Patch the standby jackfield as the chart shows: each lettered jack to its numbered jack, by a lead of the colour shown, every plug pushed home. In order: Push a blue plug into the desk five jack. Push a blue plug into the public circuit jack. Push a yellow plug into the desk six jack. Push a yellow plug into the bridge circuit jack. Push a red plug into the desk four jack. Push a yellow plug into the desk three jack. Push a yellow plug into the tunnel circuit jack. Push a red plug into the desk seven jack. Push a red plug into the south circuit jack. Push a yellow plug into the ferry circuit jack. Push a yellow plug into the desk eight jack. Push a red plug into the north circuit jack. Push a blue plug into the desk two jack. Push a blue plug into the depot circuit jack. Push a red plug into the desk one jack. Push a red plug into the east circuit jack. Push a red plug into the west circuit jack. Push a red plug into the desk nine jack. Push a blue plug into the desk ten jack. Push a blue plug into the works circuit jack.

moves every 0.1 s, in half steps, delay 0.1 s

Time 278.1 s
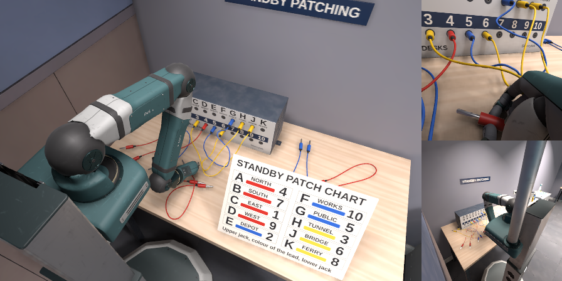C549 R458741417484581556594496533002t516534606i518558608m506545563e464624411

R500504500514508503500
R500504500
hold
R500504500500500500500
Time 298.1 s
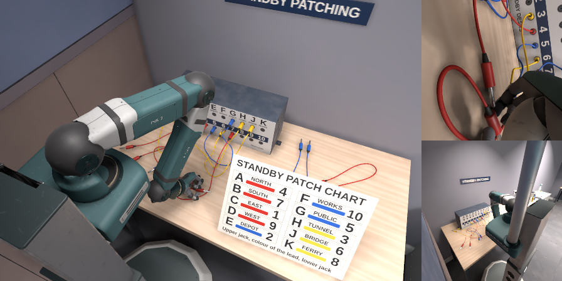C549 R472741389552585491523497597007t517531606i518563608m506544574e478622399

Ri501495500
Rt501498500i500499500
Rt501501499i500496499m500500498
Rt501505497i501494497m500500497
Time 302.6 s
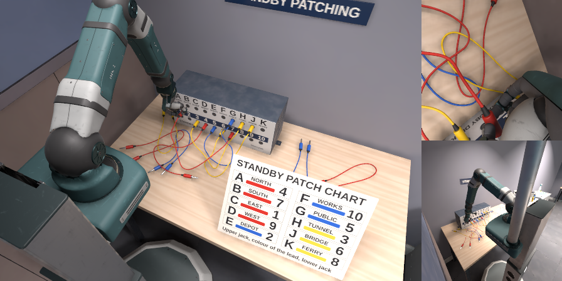C549 R455708464564577507426558533003t518534606i518558608m507546562e434571414

hold
R503500503
R504500507
R506500511
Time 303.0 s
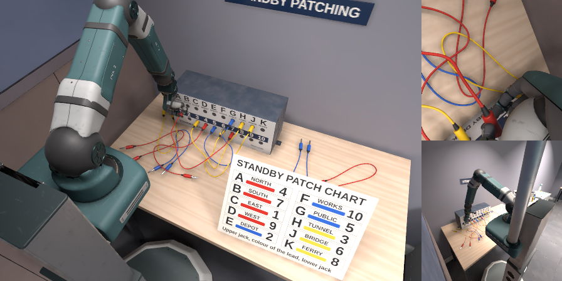C549 R455708465563577505426559532003t518534606i518558608m507546562e434572415

R507500513
R504500510
R501500504
hold
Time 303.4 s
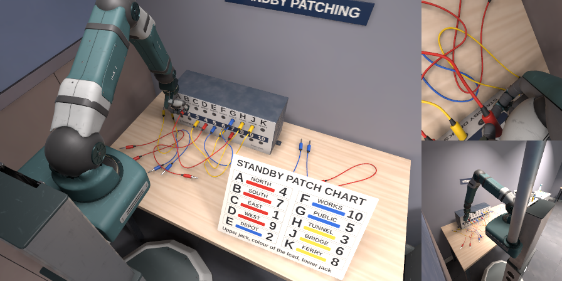C549 R456708467563577505426559532003t518534606i518558608m507546562e435573415

hold
R504500504
R506500508501498499500
R504500510504496499500
R503500508506496497500t500510495i502489494m500499501
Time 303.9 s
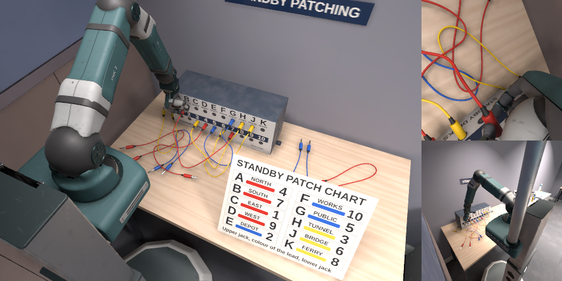C549 R457708468564577506426559532003t518534606i518558608m507546562e435574415

R504500507506496497500t500513493i503487492
R506498508506498497500t500515492i503485491
R503498508506498497500t501517491i504483489
R501500507506496497500t501519489i504481487
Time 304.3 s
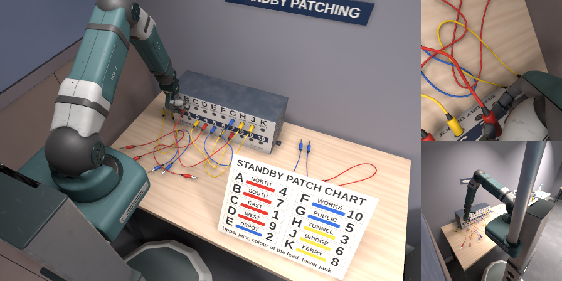C549 R457708469565576511426559532002t518535606i518558608m507545563e435574415

R503500506506496497500t502521488i504480486
R503498506506496497500
R503498508507496496500
R503498508507496496500
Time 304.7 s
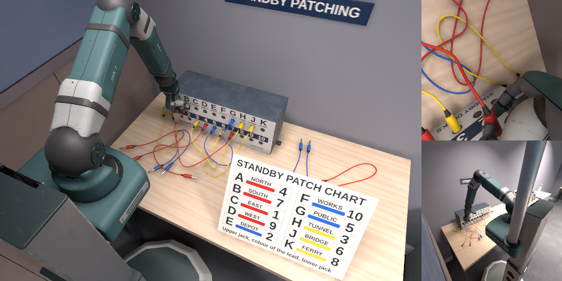C549 R458708470566574515426559532002t518535606i519558608m507545563e435573415

R503498508506496497500
R504498510506496497500
R503498511507496496500
R503498511507496496500
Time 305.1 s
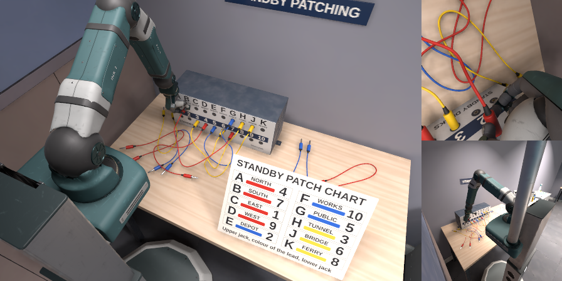C549 R458708470567572520426559532002t518535606i519558608m507545563e435573415

R504496513507496496500
R504496513507496496500
R506496514507498496500
R506496514507498496500
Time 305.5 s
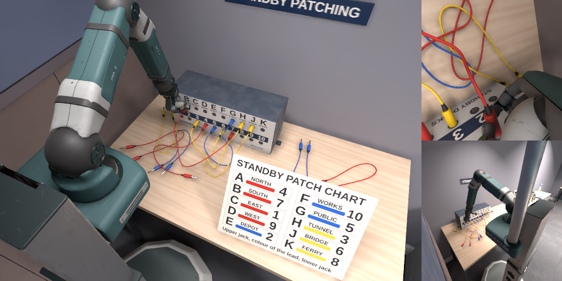C549 R458708470568569525427560533002t518535606i519558608m507545563e435573415

R506496517507496496500
R506496517507496496500
R507498518507496496500
R506496517507496496500
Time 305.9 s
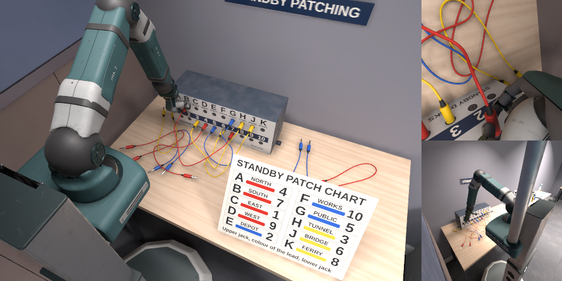C549 R458708472568567529427560533002t519535606i519558608m507545563e435573415

R507496518507496496500
R509496520507496496500
R509496520507498496500
R510496524507498496500
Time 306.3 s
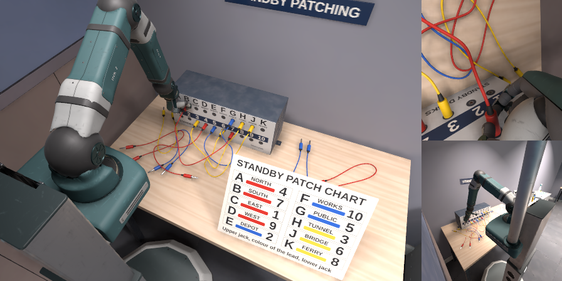C549 R459708473569564533428561533002t519535605i519558608m507545563e435574415

R510496524506498497500
hold
R507494521
hold
Rt501515492i503484491
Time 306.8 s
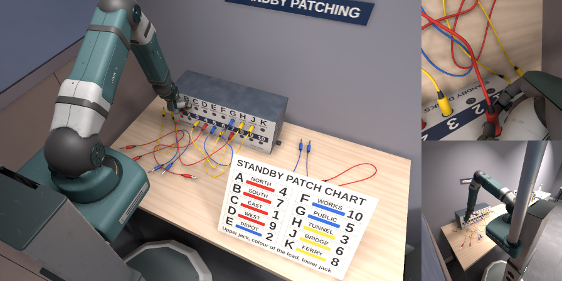C549 R460708474570562536428561533001t519536605i519558608m507545563e435575416

R504494516t500505498i501494498
R501494510t500499500i500501500
R499494501t500497501i501503500
R497496497t499495501i500505500
R496500496500500500500t497484502i498517499m500499505
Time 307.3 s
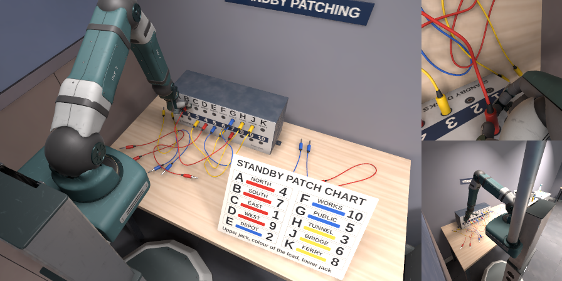C549 R459707474570562536428561534004t520534605i519561608m507545563e435574415

R496498496500498500500t496481502i497521498m500499506
R484486493500496500500t496487501i497514499m500500506
R472472486500494500500t498494500i498505500m500500506
R456460465500494500500i500499501m500500506
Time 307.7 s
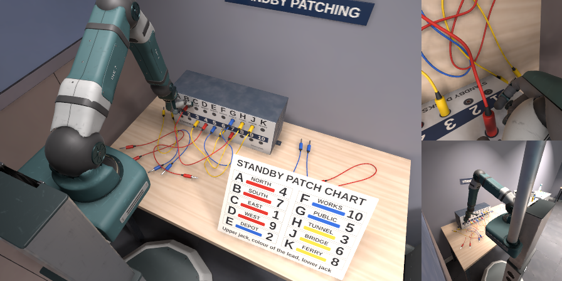C549 R458706473569561538428561533030t516516607i516580607m507544568e434573415

R444458448501498504500
R443476455506518517500i500499500
R449500475507540530500
R459518493509552537500
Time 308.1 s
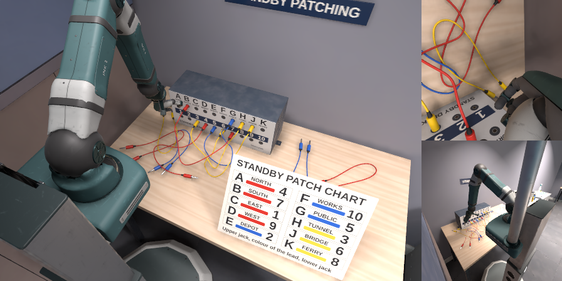C549 R447699464567564537426556536031t516515607i516579608m507544574e428563410

R463526503510556538500
R466526506510556538500
R468526504507554538500
R466526506509554540500
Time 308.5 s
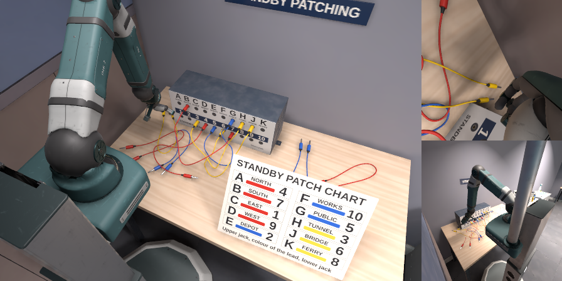C549 R439704463558580516435533568031t516515607i516578608m507544574e426566412

R466526506510554538500
R469526509510554538500
R473528516512554540500
R476530524512554540500
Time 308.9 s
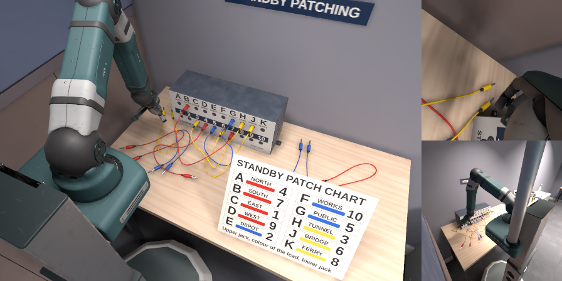C549 R431710464537593503461513591031t516515607i516578608m507544574e424571416

R479530530513554541500
R482532533516552541500
R483532534516550541500
R485532535514550542500
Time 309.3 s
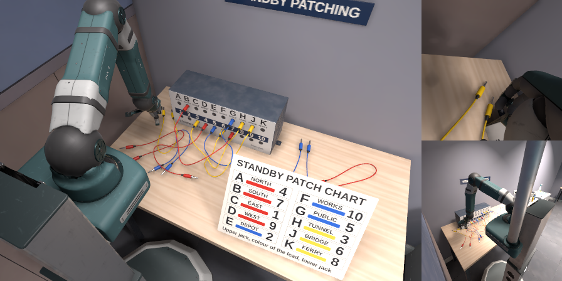C549 R426717470508600503499497600031t516515607i516578608m507544574e424579420

R485532535514550545500
R483532534514548545500
R485530533514544542500
R489524526512534534500
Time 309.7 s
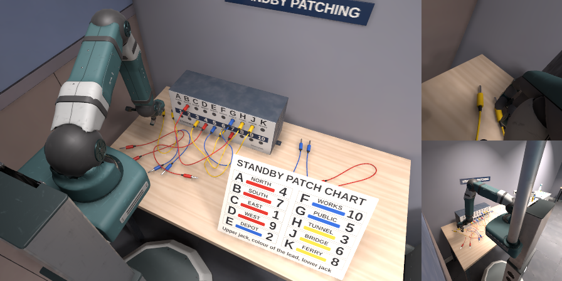C549 R421724478479597515537493593031t516515607i516578608m507544574e423590423

R493518518509524525500
R497508509504512513500
R500502503501504504500
hold
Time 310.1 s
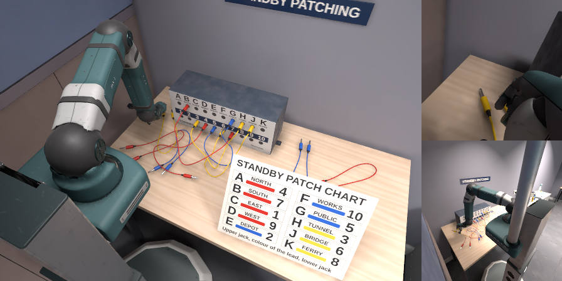C549 R419728483465590526555497583031t516515607i516578608m507544574e423597425

hold
R497490483499492493500t501505499i501494500
R493478470493484484500t501507500i500498500
R490466476484472476500t501510498i501491497m500500498
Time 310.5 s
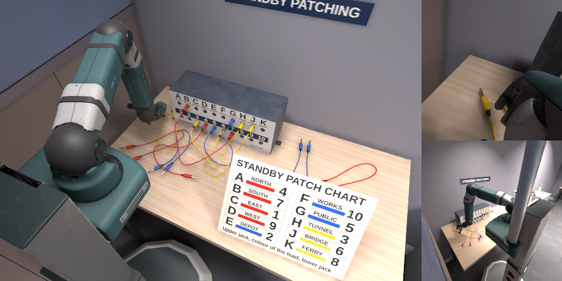C549 R419727482466591526553496584030t516516607i516578608m507544574e422596425

R493462496477464472500t501504500i501495500m499500500
R499468538471458469500
R503478579469456469500i500497502m500500501
R509486599469454472500
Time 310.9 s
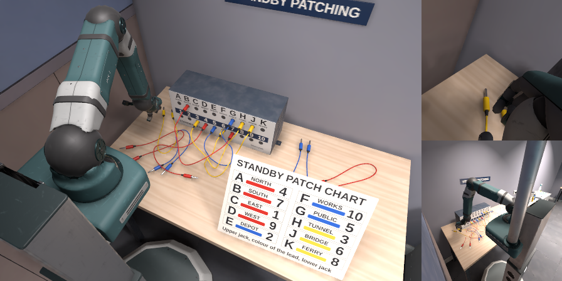C549 R418721481481598505531501595019t517523606i517570607m506544573e421586422

R516498597469454475500t500502500i500498500
R529528579472456478500t500503499i501496498
R537556556476462482500t501511496i502489495m500500497
R533560535483472489500t500502499i500497499m500499500
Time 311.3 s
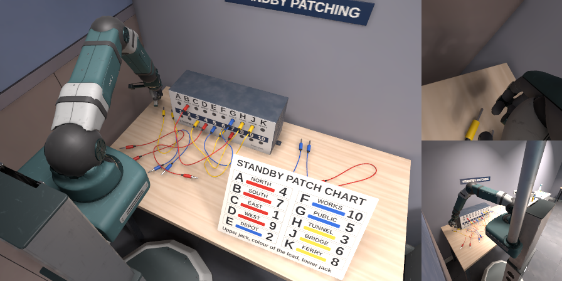C549 R423722499504598479500521598017t517524606i517568608m506544574e421597425

R524544518490484493500t500500501i499503502m500500501
R513522507497492497500
R504508501
hold
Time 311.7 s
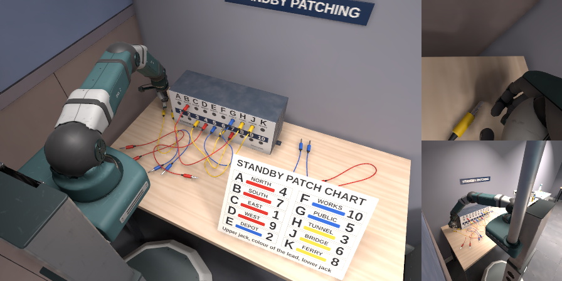C549 R428731504513595471487531594013t517527606i517566608m506544574e423614426

hold
Rt501505500i501495500
hold
Rt500505500i500495500
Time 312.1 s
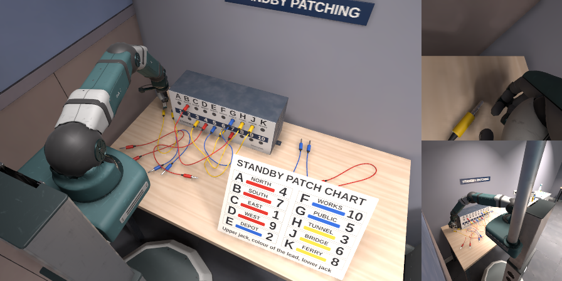C549 R428731504513595471487530594011t518528607i518565608m506544574e423614426

Ri501495500
Ri501495500
Rt500501500i501494500
Rt500502500i500495500
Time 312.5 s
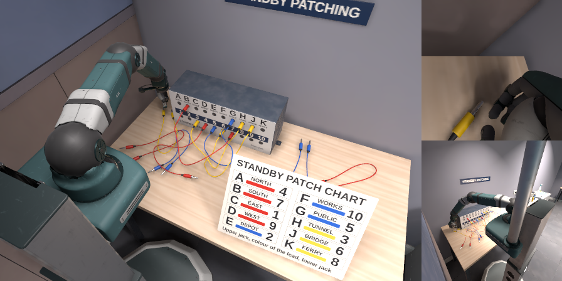C549 R428731504513595472487530594004t517532607i519559608m506544574e423614426

Rt500503500i500495500
Rt500504500i500495500
Ri501495499
Rt500503499
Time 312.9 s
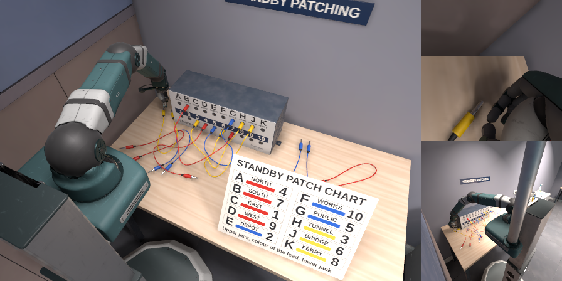C549 R428731504513595472487530594000t518536607i519553609m506544574e423614426

Rt500503499
Rt500504500
Rt500504500
Rt500504500
Rt500501499i500498499
R501502501t500502498m500500498
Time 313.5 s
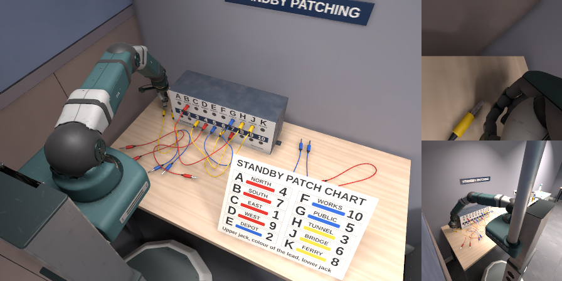C549 R428731504513595472487530594000t517540607i519552608m506544574e423614426

R501514501m500500497
R500528500m500500497
R500536500m500500497
R501534501m500500497
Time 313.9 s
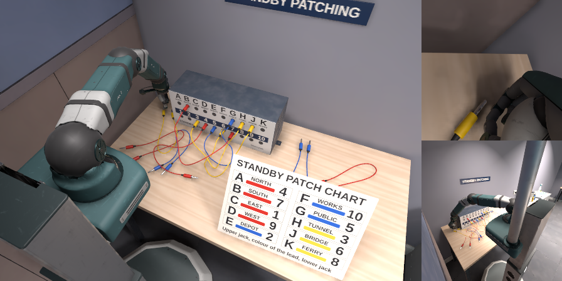C549 R428735504513595471487530594000t517540606i519551608m507544571e423617426

R500530500
R501524499m500500498
R501514499
R497504500
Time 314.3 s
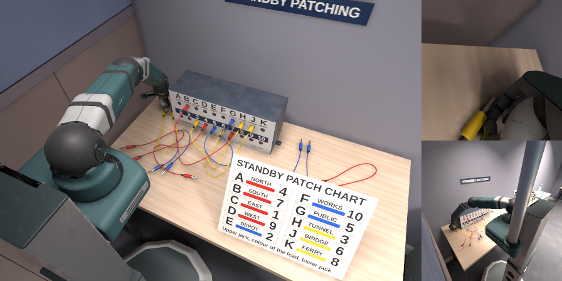C549 R428741504513595471487530594000t517540606i519550607m507544569e423625425

R486504497500498500500t501501499
R473502496500494500500
R466502495500494500500t501505497i501496497
R462502493500494500500t502514492i503488492
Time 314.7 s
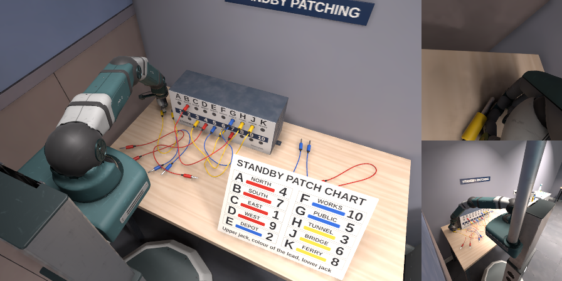C549 R425741504514595472485530594000t518539606i519550607m507544568e422624426

R462502490497492500500t503521486i504482486m500500498
R462502488497492500500t503521486i504482486m500500497
R463502483500494500500
R465502482500494500500t504521485m500500497
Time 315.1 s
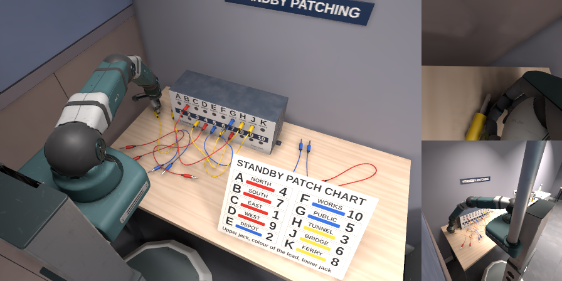C549 R417741502515595473480530593000t517540606i520550607m507544566e418622426

R466500480500494500500t504521485m500501498
R467492479500494500500m500501498
R479470485
R491448494
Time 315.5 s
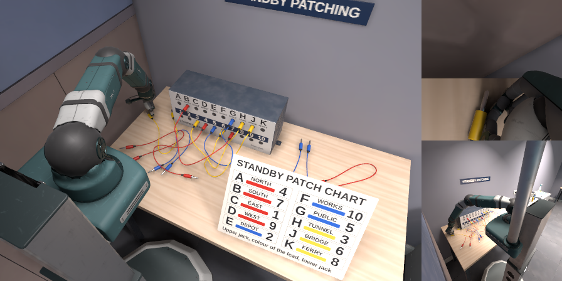C549 R410740498517595474476529593000t517541606i520550607m507545564e414617427

R497444500
R500454500497500500500
R500474500t503517488i504485488m500501497
Rt502513492i503489492
